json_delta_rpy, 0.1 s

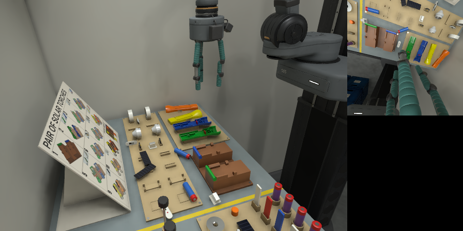R 462 -35 1059, 0 1 -100, 86 -51 0, 68. Base. Camera 768 608 1324, -25 -84 -48, -95 31 -6

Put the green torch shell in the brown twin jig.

{"base": {"forward": 0.1, "left": -11.5, "turn_left": 0.0}}
